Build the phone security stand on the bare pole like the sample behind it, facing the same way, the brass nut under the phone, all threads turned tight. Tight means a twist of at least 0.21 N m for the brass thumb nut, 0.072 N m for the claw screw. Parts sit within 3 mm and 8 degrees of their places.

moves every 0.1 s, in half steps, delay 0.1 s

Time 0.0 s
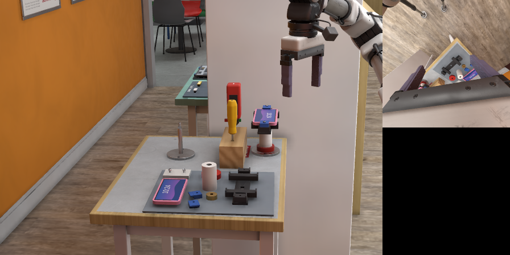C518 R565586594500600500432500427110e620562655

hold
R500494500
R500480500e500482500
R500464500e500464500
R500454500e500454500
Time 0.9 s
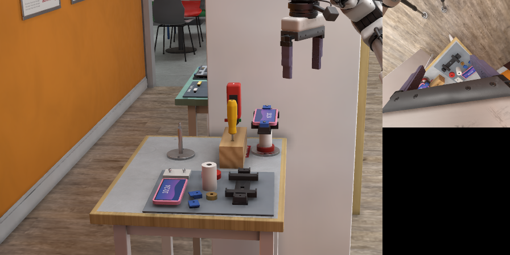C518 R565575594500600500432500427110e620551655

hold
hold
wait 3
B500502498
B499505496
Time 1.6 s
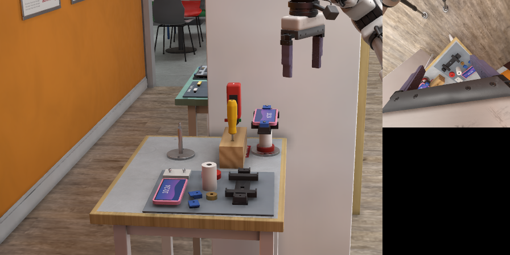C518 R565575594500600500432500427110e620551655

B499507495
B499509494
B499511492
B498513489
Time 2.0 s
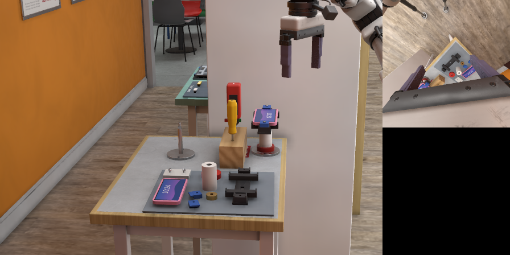C518 R564575593500600500431500428110e620551653

B498515488
B498517487
B498520486
B497521484
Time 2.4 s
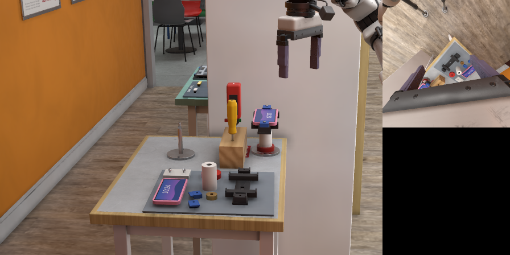C518 R562575591500600500428500430110e620551649

B497523482
B497525481
B497527480
B497528478
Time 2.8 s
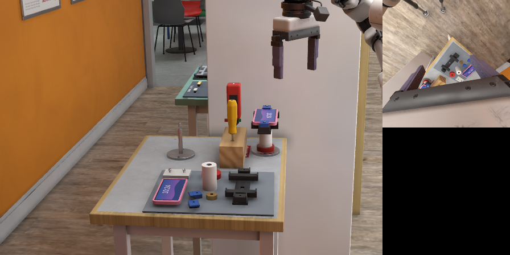C518 R559575589500600500425500434110e620551643

B497530477
B496532475
B496534474
B496535473
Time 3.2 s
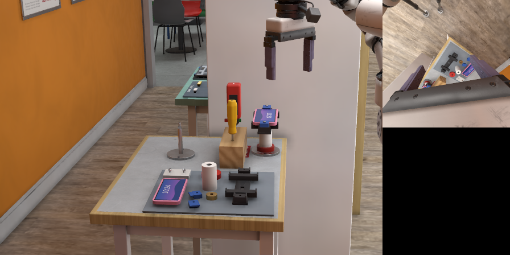C518 R555575586500600500421500439110e620551636

B496537473
B496538471
B496539470
B496540469
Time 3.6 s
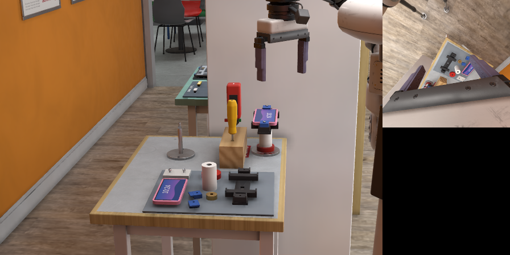C518 R550575583500600500416500446110e619551627

B496542468
B496543467
B495544467
B495545466
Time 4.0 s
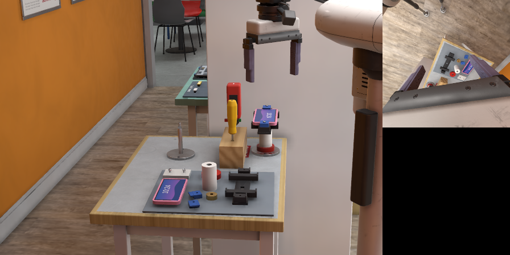C518 R544575580500600500411500454110e617551618

B495546465
B495547464
B495547464
B495547464
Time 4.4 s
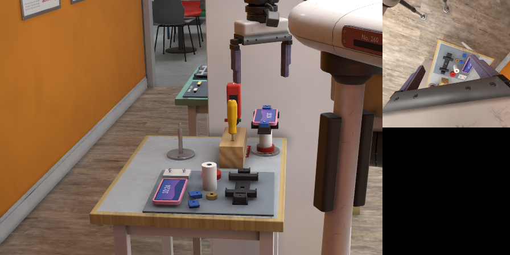C518 R538575578500600500407500463110e613551608

B495548463
B495549463
B496549463
B496549463
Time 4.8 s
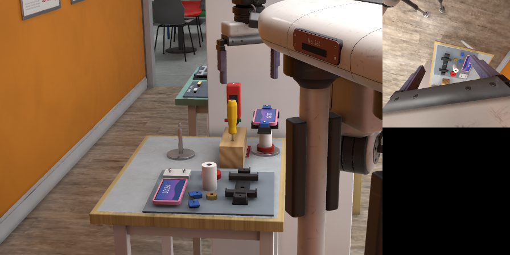C518 R531575576500600500404500472110e610551600

B495549462
B495550462
B495550462
B495549463
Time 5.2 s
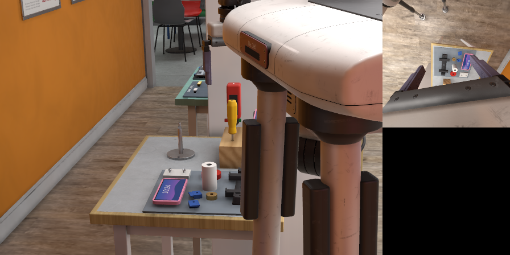C518 R523575575500600500401500484110e603551588

B495548463
B495548463
B495548463
B495548464
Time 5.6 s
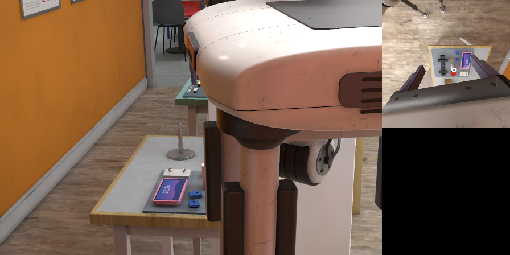C518 R515575574500600500400500494110e596551579

B495547464
B495547465
B495546465
B496545466
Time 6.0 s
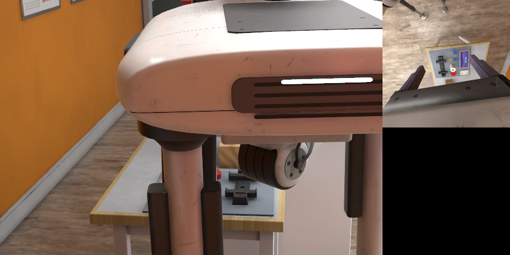C518 R509575575500600500400500503110e591551573

B496543467
B496542468
B495541468
B496540469
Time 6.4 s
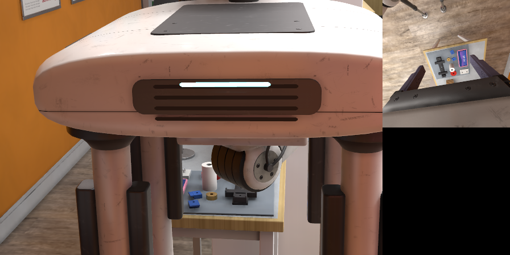C518 R501575576500600500401500514110e582551565

B496539470
B496538471
B496536472
B496535474
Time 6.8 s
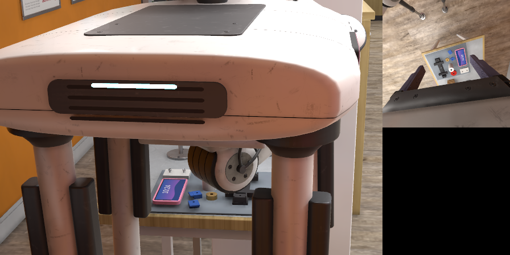C518 R495575578500600500403500523110e575551559

B496533475
B496532476
B497530477
B497528479
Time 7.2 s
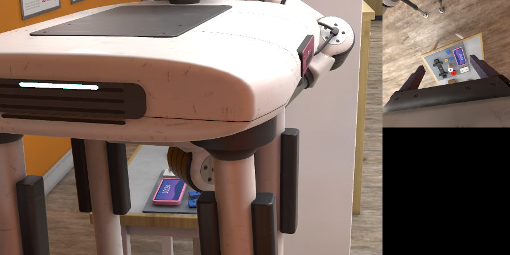C518 R490575579500600500404500530110e568551555

B497526480
B497524481
B497522483
B498520485
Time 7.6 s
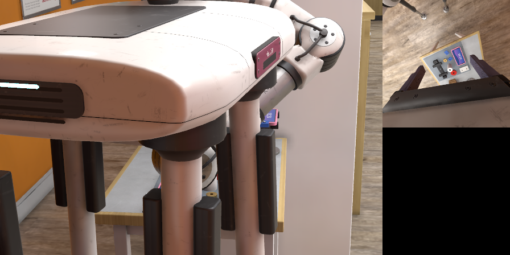C518 R487575581500600500406500535110e563551553

B498519486
B498517487
B498515489
B498512490
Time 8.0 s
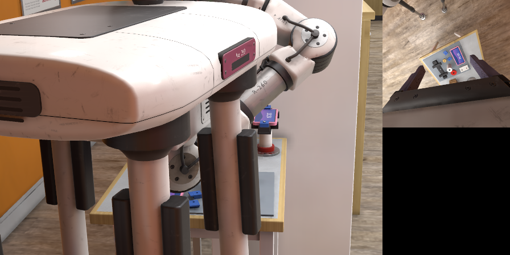C518 R484575582500600500408500538110e561551551

B499510492
B499508494
B499506496
B499504497
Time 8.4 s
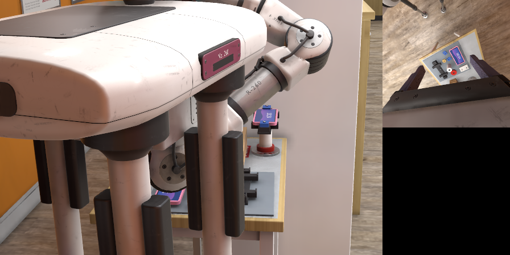C518 R483575583500600500409500541110e558551550

hold
B500501499
B500503498
B500505496
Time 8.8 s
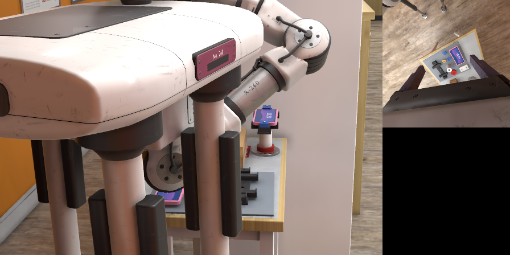C518 R482575583500600500409500541110e558551550

B499507495
B499509493
B498511491
B498513490
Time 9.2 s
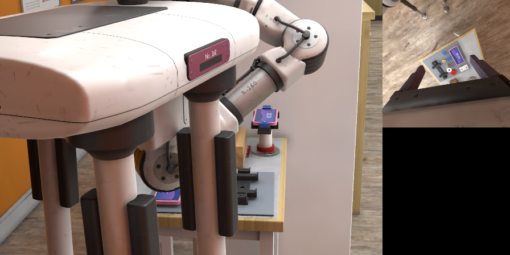C518 R482575584500600500409500542110e556551550

B498515489
B498517487
B498519485
B497521484
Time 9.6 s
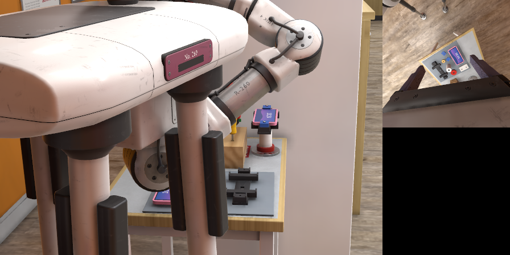C518 R479575585500600500411500546110e552551548

B497524482
B497525481
B497527479
B497528478
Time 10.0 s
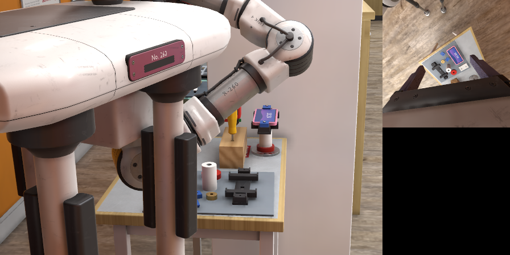C518 R476575586500600500413500550110e548551546

B497531476
B496532476
B496534474
B496535473
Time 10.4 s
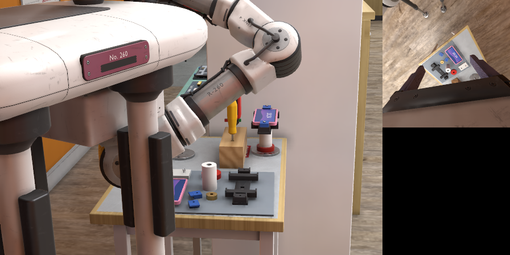C518 R472575590500600500417500556110e540551544

B496537472
B496538471
B496539470
B495540469
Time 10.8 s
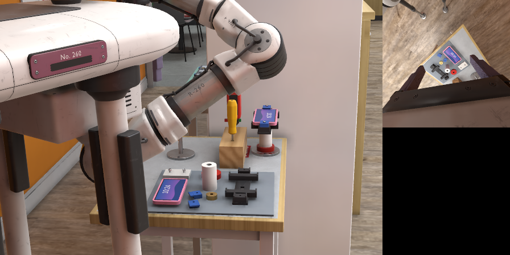C518 R468575593500600500422500563110e532551542

B495542468
B495543467
B496544466
B496545466
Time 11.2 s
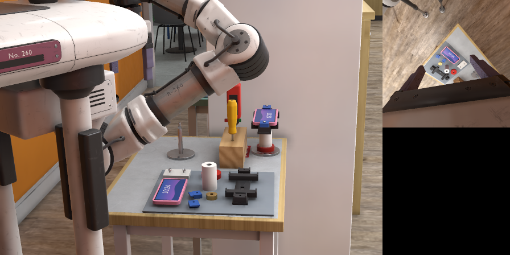C518 R463575598500600500428500570110e522551541

B495546465
B495547464
B495547463
B495548463
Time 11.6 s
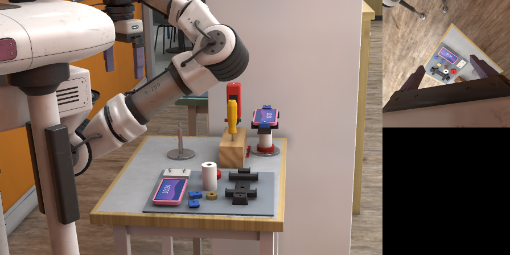C518 R459575603500600500436500577110e511551541

B495548463
B495549463
B495549463
B495549463
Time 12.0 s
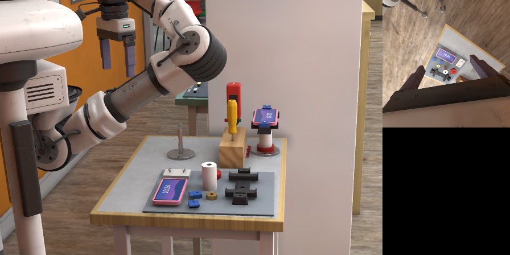C518 R455575610500600500444500583110e500551542

B495549462
B495549462
B495549462
B495549463
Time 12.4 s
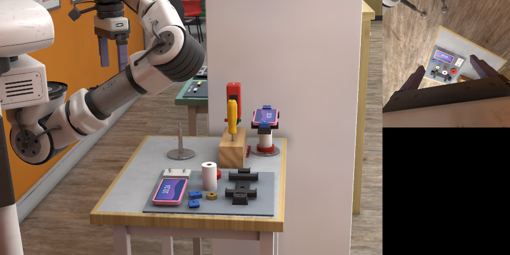C518 R451575617500600500454500589110e489551544

B495549463
B495549463
B495548463
B495547463
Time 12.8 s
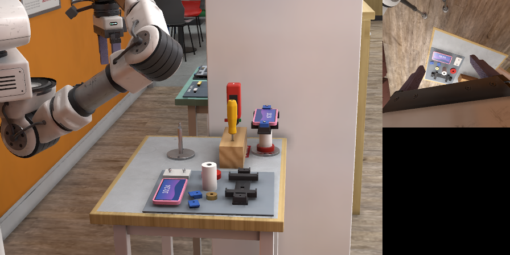C518 R448575624500600500463500593110e478551548

B495547464
B495546465
B495546465
B495544466
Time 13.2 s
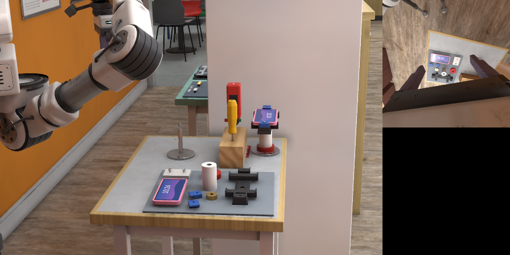C518 R447575631500600499473500596110e468551552

B496543467
B496542468
B496542468
B495540469
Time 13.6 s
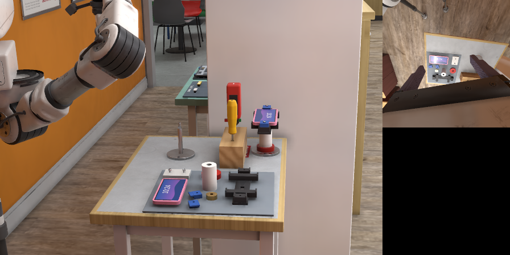C518 R446575637500600500481500598110e462551556

B495539470
B496537472
B496536473
B496534474
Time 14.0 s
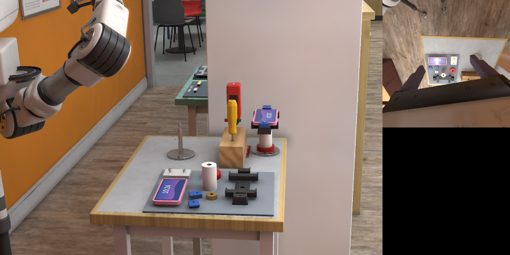C518 R445575643500600500491500600110e453551562

B496533474
B497531476
B497529478
B497527479
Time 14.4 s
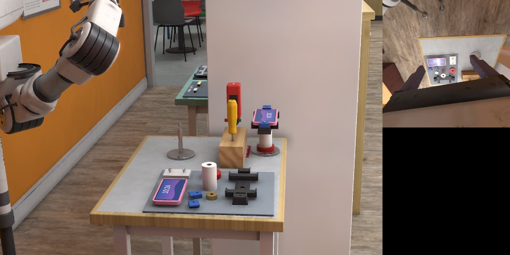C518 R445575648500600500498500600110e447551567

B497526480
B497524481
B497522483
B497520485
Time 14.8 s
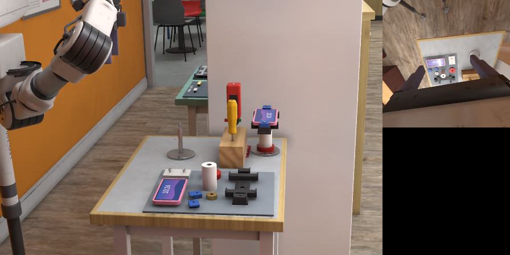C518 R446575652500600500504501600110e443551570

B498518486
B498516488
B498514489
B498512491
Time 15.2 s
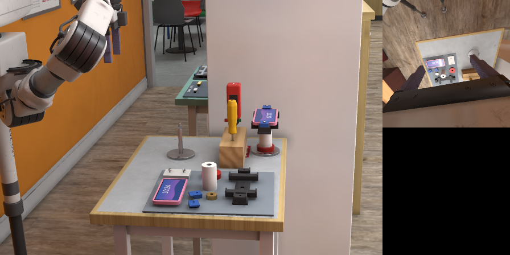C518 R446575655500600500507500600110e440551573

B499510492
B499508494
B499505496
B500503498
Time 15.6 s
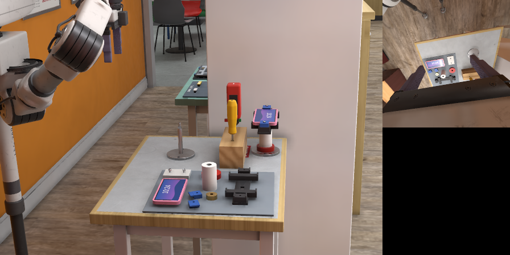C518 R446575656500600500509500600110e439551574

hold
hold
hold
hold
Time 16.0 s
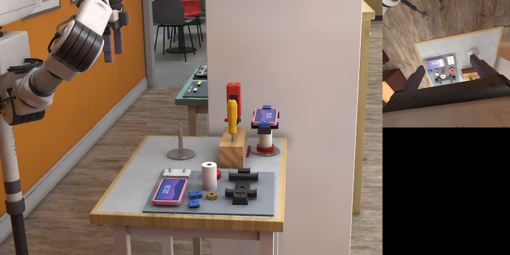C518 R446575657500600500510500600110e439551575

R519504506500508502460
R538512514502520502460
R551530521501538504460
R555548522503556507500e511506506
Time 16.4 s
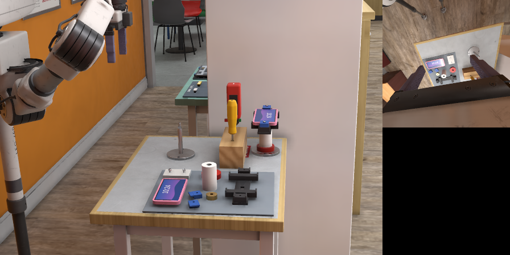C518 R451576658498600500519500598110e440550576

R555558522506576509463e514516501
R555560522508590512500e522534494
R555560520510598510500e525546489
R557562518512600509500e518546483
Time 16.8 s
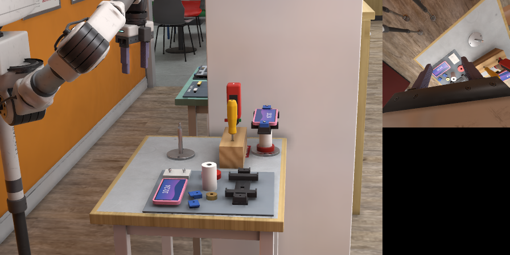C518 R462588663492599506568501573069e444556576

R558564514515600507500e511552476
R559564510515602505500e498540473
R560564505516602501500e481520472
R562562499515602497500e482524470
